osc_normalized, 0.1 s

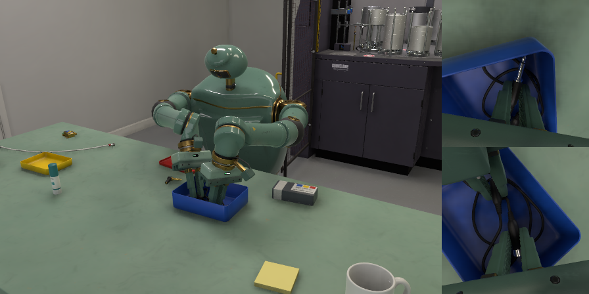R 735 150 847, 39 35 -85, 85 -49 19, 14. L 760 223 843, 7 -20 -98, 87 -47 16, 12. Camera 1623 710 1387, -82 -44 -36, -46 88 -3

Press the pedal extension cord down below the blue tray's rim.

[0.000, 0.000, 0.000, 0.000, 0.000, 0.000, 0.47, 0.000, 0.000, 0.000, 0.000, 0.000, 0.000, 0.53]
